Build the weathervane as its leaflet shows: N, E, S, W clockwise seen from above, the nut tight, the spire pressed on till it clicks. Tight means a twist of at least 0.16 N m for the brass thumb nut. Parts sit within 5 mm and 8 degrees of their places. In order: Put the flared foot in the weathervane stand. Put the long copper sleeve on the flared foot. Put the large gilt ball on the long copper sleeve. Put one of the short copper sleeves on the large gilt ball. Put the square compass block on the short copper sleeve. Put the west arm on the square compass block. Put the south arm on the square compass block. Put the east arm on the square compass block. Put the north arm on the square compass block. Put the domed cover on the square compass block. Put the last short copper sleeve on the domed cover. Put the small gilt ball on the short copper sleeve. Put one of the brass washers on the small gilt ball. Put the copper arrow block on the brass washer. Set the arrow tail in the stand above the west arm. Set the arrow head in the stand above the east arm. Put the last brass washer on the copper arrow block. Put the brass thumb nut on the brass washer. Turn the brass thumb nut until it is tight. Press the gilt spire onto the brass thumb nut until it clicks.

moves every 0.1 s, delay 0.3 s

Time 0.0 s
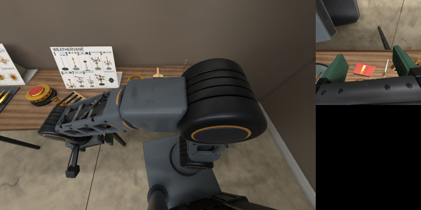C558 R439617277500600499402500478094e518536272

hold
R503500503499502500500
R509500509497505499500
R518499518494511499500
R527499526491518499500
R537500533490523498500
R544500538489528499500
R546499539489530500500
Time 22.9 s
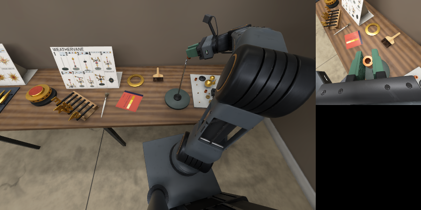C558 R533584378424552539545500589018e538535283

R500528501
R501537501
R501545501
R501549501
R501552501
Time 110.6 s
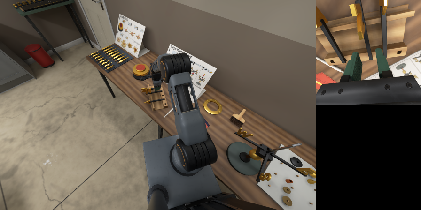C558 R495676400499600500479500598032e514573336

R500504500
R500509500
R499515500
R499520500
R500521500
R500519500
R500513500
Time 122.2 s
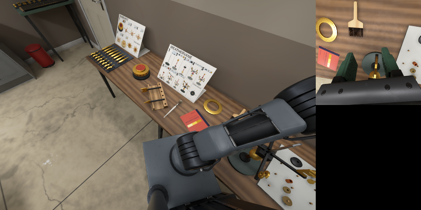C558 R662628319510590542589510456062e580551281

R509499521510495495500
R504500509505497497500
hold
hold
R500500500 B499500499
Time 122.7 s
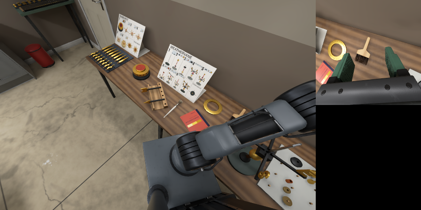C558 R669627336512576564596508473066e586557284

B492500490
B479500473
B465501455
R501499496 B455502442
B450503436
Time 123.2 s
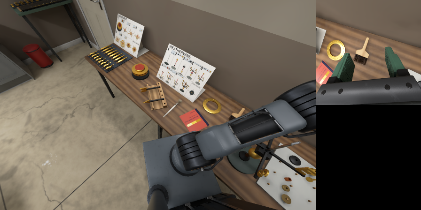C558 R669627336512576563596508473066e587557283

R500500499 B450503438
B456503446
B465502458
R499500501 B479501477
hold
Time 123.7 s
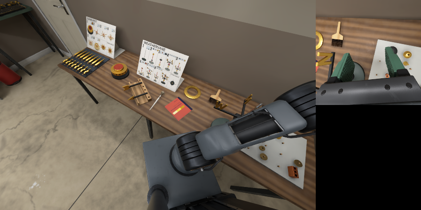C558 R670627335512576564596508473066e586557284

R498500504
R499500503
hold
hold
hold
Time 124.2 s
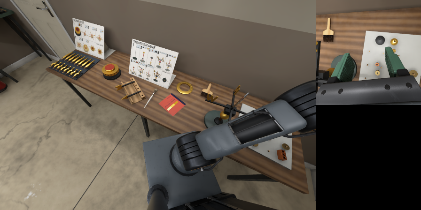C558 R669627336512576564596508473066e586557284

hold
hold
R502506503501499500500
R504513506503498500500
R509524511505498500500
R512533515506497499500
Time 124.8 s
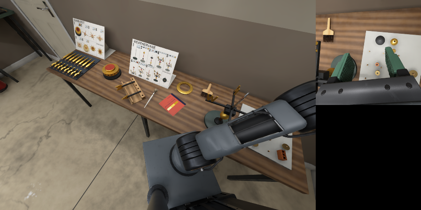C558 R670627336512576564596508473066e587558284

R515542520508496498500
R517548522510497496500
R517551522511498495500
R517550522511498494500
R514545519509499493500
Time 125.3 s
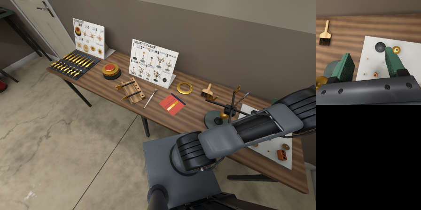C558 R676644344509568573597509480066e599574288

R510540515507501494500
R507528510505501495500
R504517506503501497500
R502508502
hold
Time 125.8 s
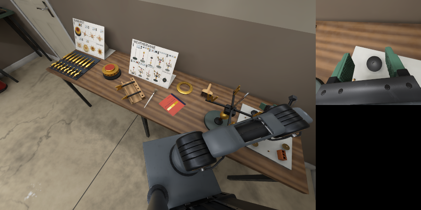C558 R682669354514554583598502483066e607598292

R500500500
hold
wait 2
R500504501
R499510501
R499517502
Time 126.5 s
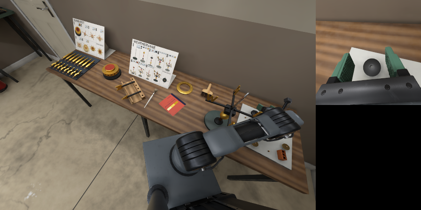C558 R683673355515552584598500482066e607600293

R500523503
R500527502
R499528501
R499522500
R500516500
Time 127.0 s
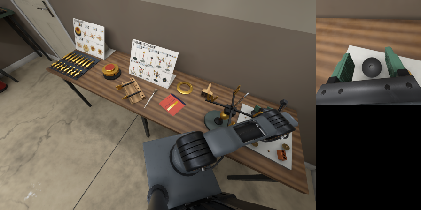C558 R683681356515552584598500482066e608609293

R500510500
R500505500
hold
hold
R500502500500500500460
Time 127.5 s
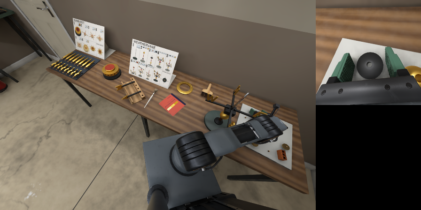C558 R683691356515552584598500482066e608617293

R500502500500500500460
R500502500499500500460
hold
R499502500500500500460
R499502500500500500460
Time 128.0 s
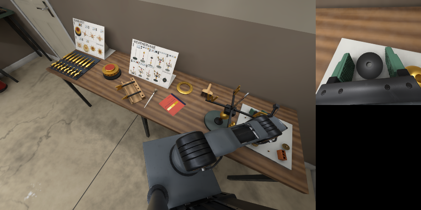C558 R683691356515552584598500482064e608617293

R500502500500500500490
R500502500500500500490
R500502500499500500490
hold
hold
R500502500500500500500
